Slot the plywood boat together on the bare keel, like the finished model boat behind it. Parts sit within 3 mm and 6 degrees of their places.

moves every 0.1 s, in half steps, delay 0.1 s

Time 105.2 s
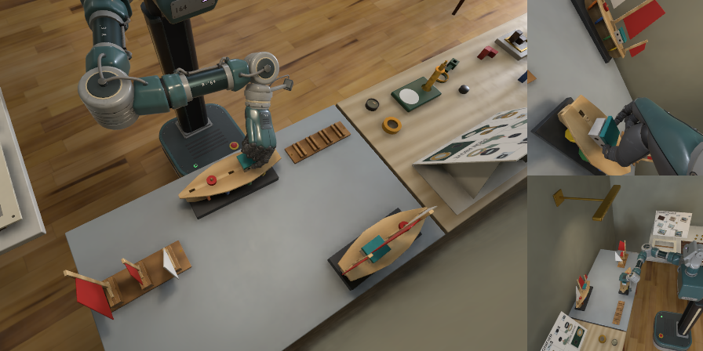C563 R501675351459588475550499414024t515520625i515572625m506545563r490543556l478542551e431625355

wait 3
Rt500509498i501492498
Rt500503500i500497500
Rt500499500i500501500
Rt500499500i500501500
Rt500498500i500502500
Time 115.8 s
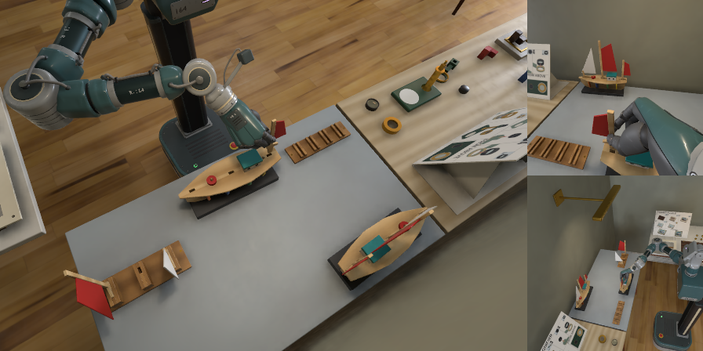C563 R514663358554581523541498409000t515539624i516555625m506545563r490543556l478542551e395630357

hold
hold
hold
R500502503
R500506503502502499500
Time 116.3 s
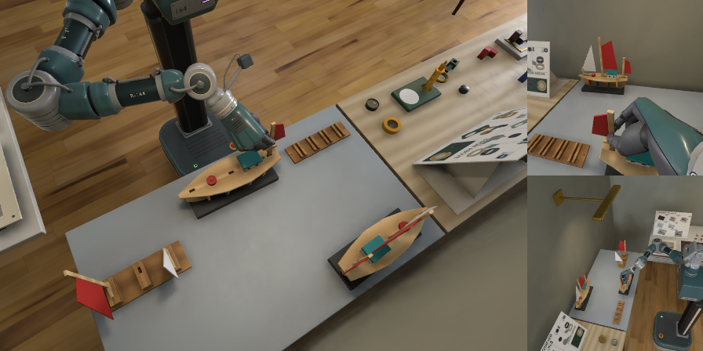C563 R514664358554581523541498409000t515539624i516555625m506545563r490543556l478542551e395631357

R498508504
R500506503e496498501
R500506503500496500500e496492501
R501506502500494500500e493494501
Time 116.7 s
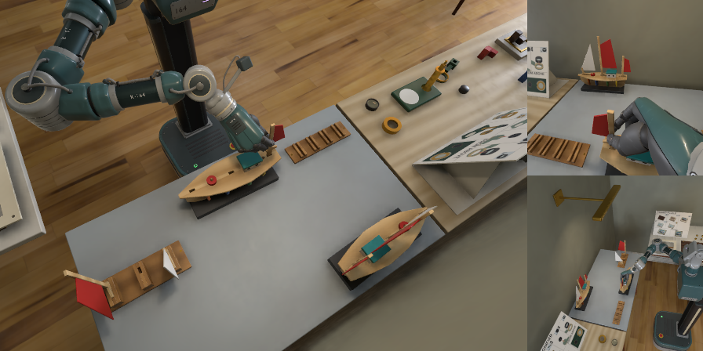C563 R513666358555580523540499409000t515539624i516555625m506545563r490543556l478542551e395631357

R500506503500494500500e494502502
R500504503
R501504502
R503506500
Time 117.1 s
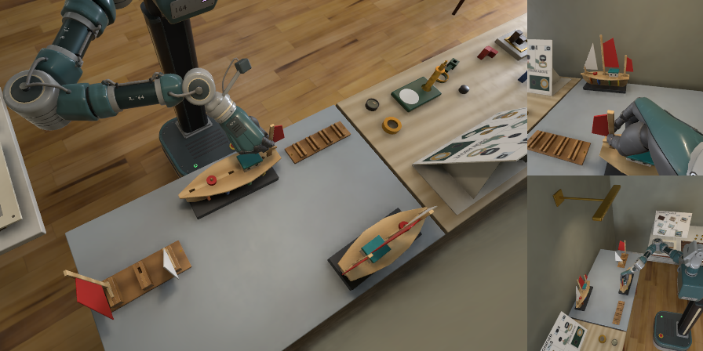C563 R513667359554580525544499410000t515539624i516554625m506545563r490543556l478542551e394631357

R503508503
R502510506
R500510506
R500512506
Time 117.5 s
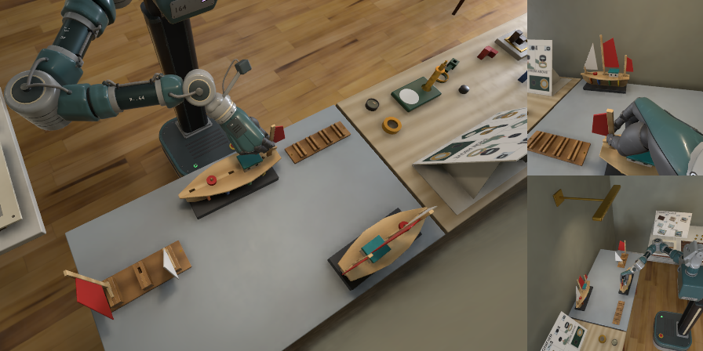C563 R514667359554580525543498410000t516539624i516554625m506545563r490543556l478542551e394631357

R500510503
R500508503
R501506502
hold
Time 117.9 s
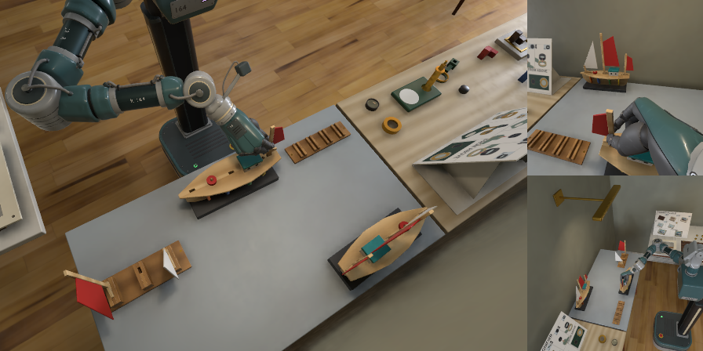C563 R513669359554580525544499410000t516539624i516554625m506545563r490543556l478542551e394632357

hold
hold
R500508503500500500500
R498512501500500497500
R498514501
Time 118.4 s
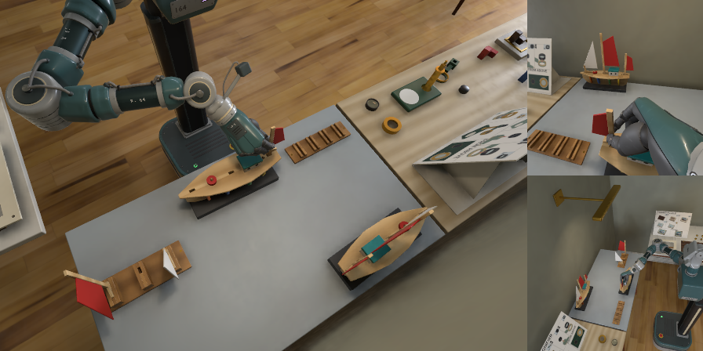C563 R514669359554580525544499410000t516539624i516554625m506545563r490543556l478542551e394632357

R500514503
R501514504
R501514504
R500512503
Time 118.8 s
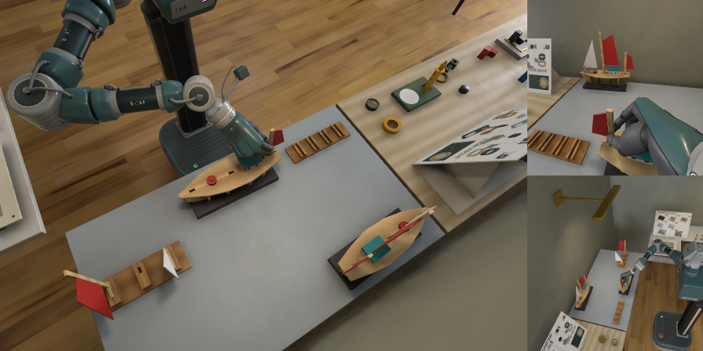C563 R513671358555579525544498410000t516539624i516554625m506545563r490543556l478542551e393634358

R500510503t500511496i502489496
hold
hold
hold
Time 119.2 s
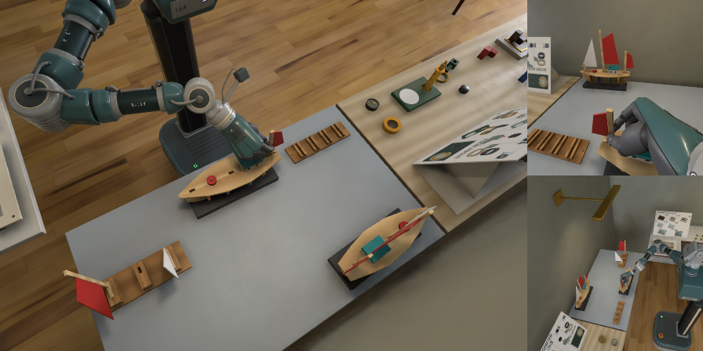C563 R513672358556579525544498410000t516539624i517554625m506545563r490543556l478542551e393634358

Rt500506498i501494498
Rt500500501i500499500
Rt500499500i500501500
Rt500499500i500502500
Rt500498499i500502499
Rt500497500i499503500
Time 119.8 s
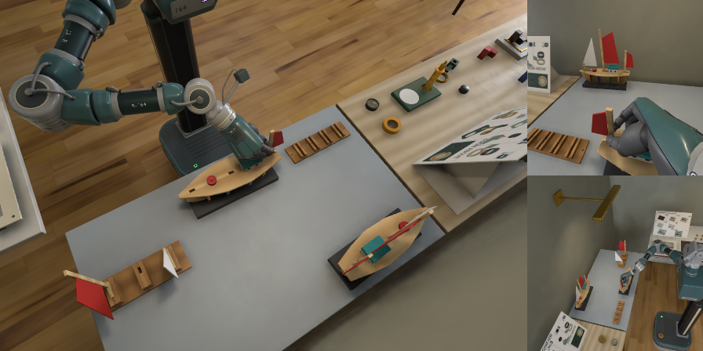C563 R513673358555579525544498410000t516536624i517556625m506545563r490543556l478542551e393635358

Rt500491500i499509500m500499504r500498504l500499501
Ri499510500r500499503l501498505
Rm500499508r500498507l500499504
Rt499497500m500500505r500500504l500499503
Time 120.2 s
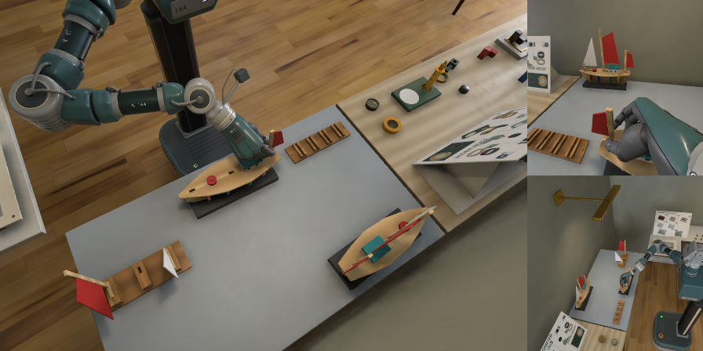C563 R513673358555579525544498410011t516528624i516566625m507544567r490542560l478540555e393635358

Rm500500504r500500504l500500502
Rm500500502r500500502
R496496498m500500502r500500502l501500502
R486490493m500500502r500500502
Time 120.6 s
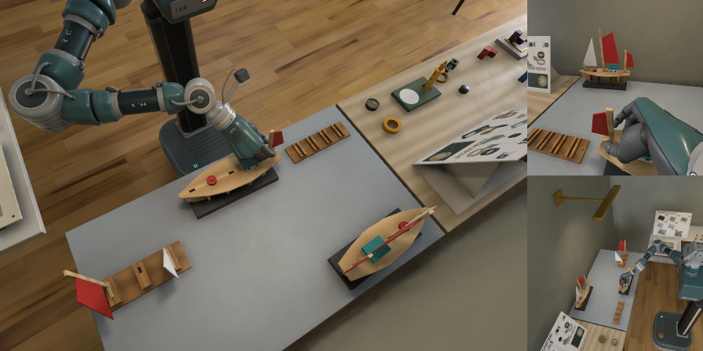C563 R513673358555579525544498410013t515527624i515567625m507544571r490541564l478540557e393635358

R475484490500504500500m500500502r500500502l500500502
R470482487500512500500m500500502r500499501
R462484481498522501500r500499501
R449484470498530501500e464486510
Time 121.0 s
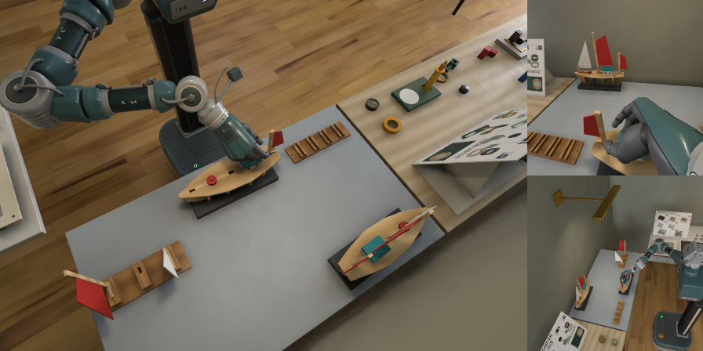C563 R508670355557579522539498408013t515527624i515567625m507543574r490541566l478540559e389633359

R436482461500536500500l501499501
R429480453500538500500
R425486449500538500500
R424488444498538501500
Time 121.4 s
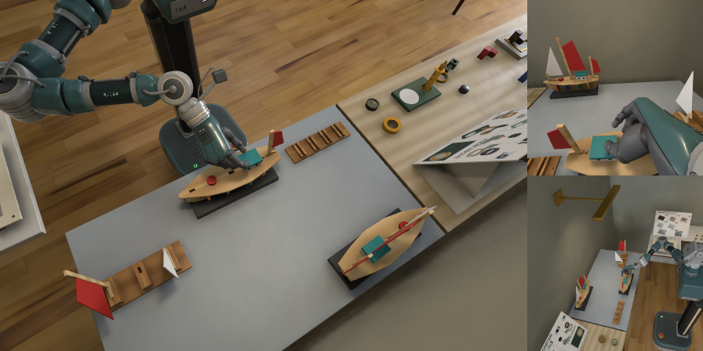C563 R495666346560580507515498401013t515527624i515567625m507543574r490540566l479539560e381631362

R422492441500540503500
R419492438500540503500e462482520
R418496437498540501500e460482522
R418498434498538501500
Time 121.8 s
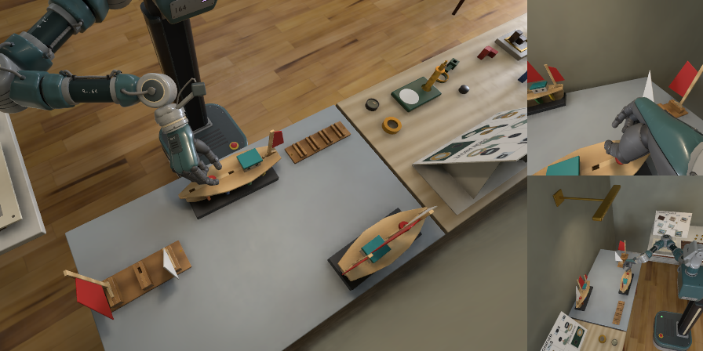C563 R479665332559580491487498401013t515527624i515567625m507543574r490540566l479539560e372628366

R419504435500538500500
R421506434500538500500
R421508434498538501500
R419510435500536503500
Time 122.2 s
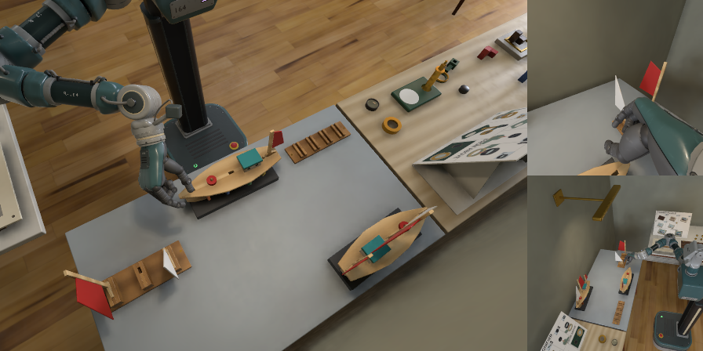C563 R461666316554580473458498409013t515527624i515567625m507543574r490540566l479539560e365626371

R419512435501536502500
R418514437500536500500
R419516438498536501500e488494508
R417520439498534501500e495496504
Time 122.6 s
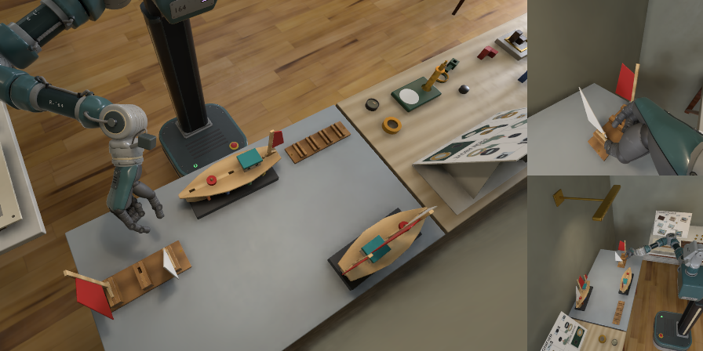C563 R446669304546581463440498420013t515527624i515567625m507544574r490540566l479539560e362626372

R417520439498534501500e497500503
R416524444500534500500e498500501
R417524448500534500500e500502500
R421524452500534503500
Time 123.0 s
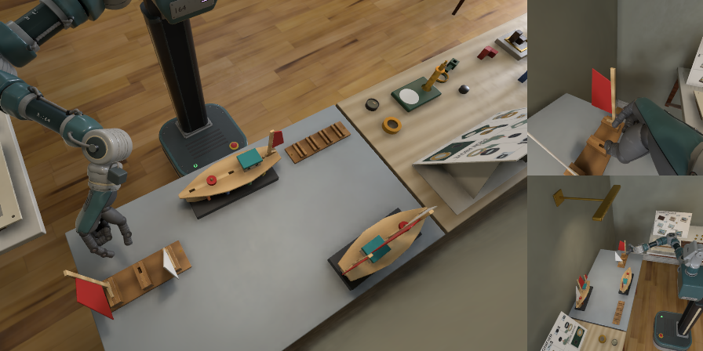C563 R428674290536581453423497437013t515527624i515567625m507544574r490540566l479539560e361626373

R433520463500530503500
R453514474500524500500
R471508488500516500500
R489504496
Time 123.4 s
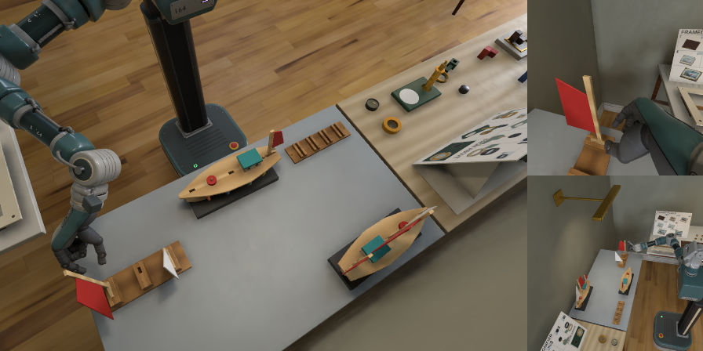C563 R416678283526581447412497453013t515527624i515567625m507544574r490540566l479539560e362627373

R498500501498504501500
hold
R503498503500500500500
hold
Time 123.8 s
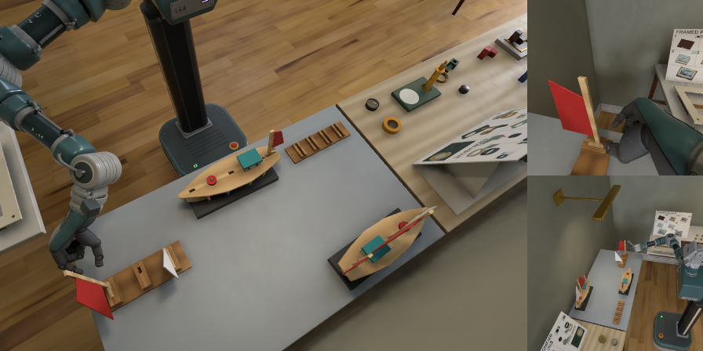C563 R415678282524581446411496455013t515527624i515567625m507544574r490540566l479539560e363627372

R500496503
R501498502
R508504491
R514512480
R517514477
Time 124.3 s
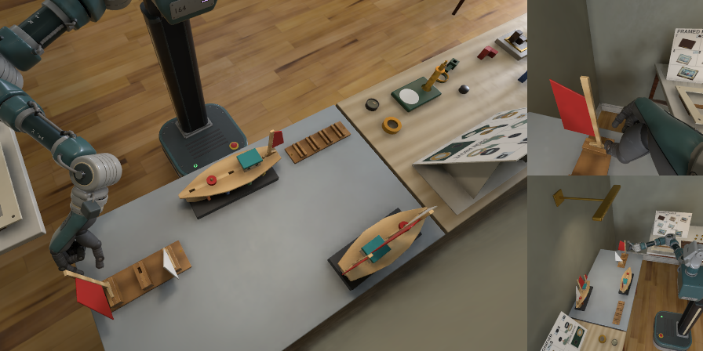C563 R416679280524581447411497455013t515527624i515567625m507544574r490540566l479539560e365628371

R514512480
R512510484
R511510485
R508506491
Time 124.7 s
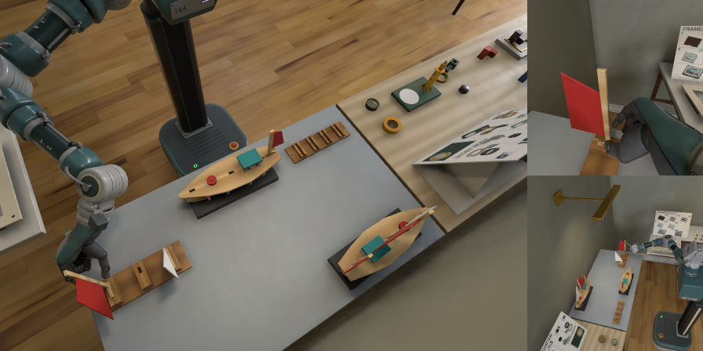C563 R418682276524581447411497455013t515527624i515567625m507544574r490540566l479539560e368630369

hold
hold
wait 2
Rt500503500i499499500
Rt500505500i499497500
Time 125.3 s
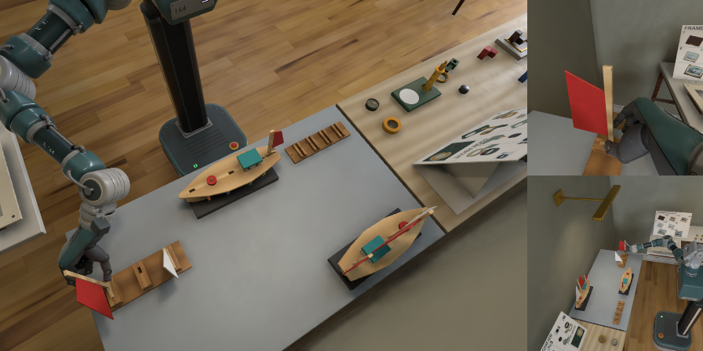C563 R419683275524581447411497455013t515527624i515567625m507544574r490540566l479539560e370631368

Rt500505500i500497500
Rt500505500i500496500
Rt500505500i500496500
Rt500505500
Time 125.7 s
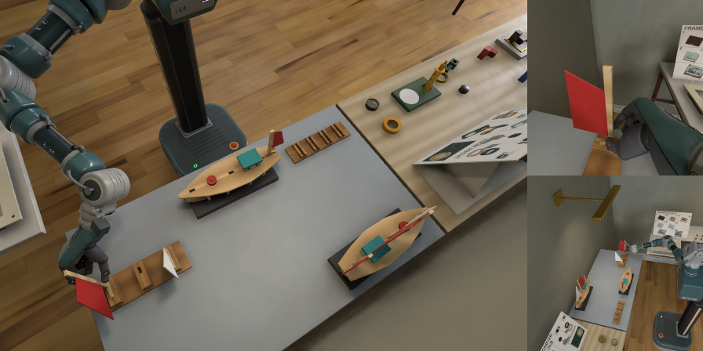C563 R419683275524581447411497455005t515533625i515563625m507544574r490540566l479539560e370631368

Rt500505500i500496500
Rt500505500i500496500
Rt500505500i501496500
Rt500505500i501496500
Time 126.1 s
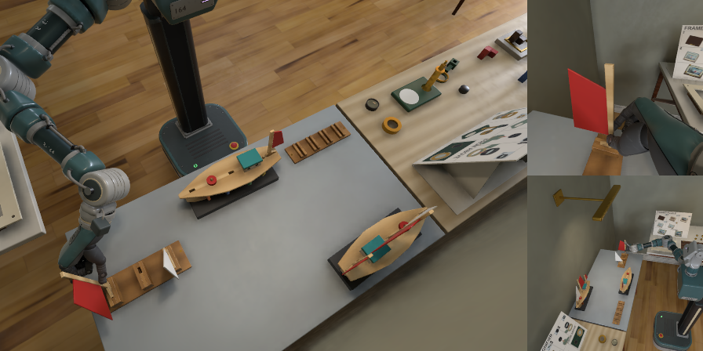C563 R419683275524581447411497455000t515539625i516559625m507544574r490540566l479539560e370631368

Rt500500499i501496500
Rt500503499i500499500
Rt500507497i500496498m500500499r500500499l500500499
Rt501512497i501492497m500500497r500500497l500500498
Rt501514496i501490496l501500497
